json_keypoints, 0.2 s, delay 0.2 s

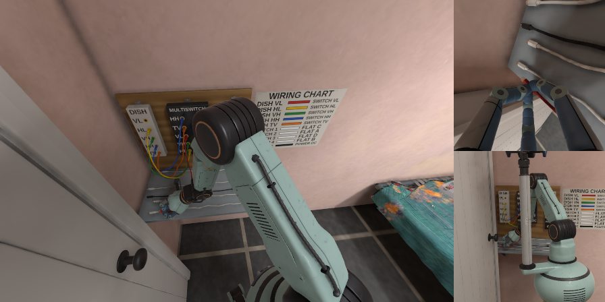R 444 294 883, 28 66 -69, -34 -61 -72, 0, tips 0 -3 144, 9 2 146, -9 2 146. Base. Head -25 43. Camera 47 175 1544, 66 -31 -69, -42 -91 0
{"arm": {"points": [411.0, 214.2, 965.8, 447.8, 300.0, 889.8, 441.1, 287.8, 875.5], "thumb": [0.0, -2.7, 143.7], "index": [8.6, 2.0, 146.5], "middle": [-9.0, 2.0, 146.2]}, "base": [0.0, 0.0, 0.000], "head": [-0.434, 0.759]}

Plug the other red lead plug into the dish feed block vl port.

{"arm": {"points": [350.7, 233.2, 1034.9, 415.6, 318.3, 972.8, 383.2, 290.6, 930.2], "thumb": [0.0, 20.7, 126.0], "index": [-28.3, -16.0, 111.5], "middle": [27.0, -15.9, 112.2]}}
